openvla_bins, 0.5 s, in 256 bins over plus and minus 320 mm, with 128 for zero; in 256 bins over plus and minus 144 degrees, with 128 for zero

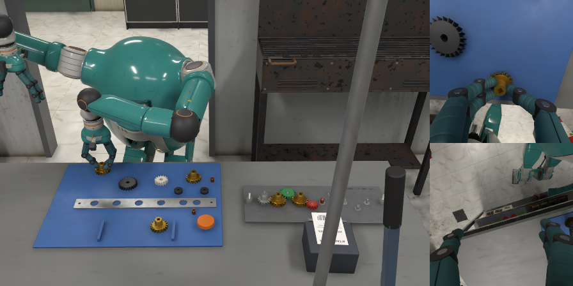R -645 -160 1463, 0 83 56, 97 14 -20, 126, tips 0 -75 146, 12 74 147, -12 74 147. L -368 67 1436, 0 83 56, -100 2 -3, 14, tips 0 16 145, 12 -16 147, -12 -14 146. Base. Camera 902, 0 -83 -56

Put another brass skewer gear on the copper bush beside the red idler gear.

128 128 128 128 128 128 255 128 128 128 128 128 128 128 128 128 128 122 123 128 128 128 0 128 127 128 128 129 128 128 129 128 128 128 128
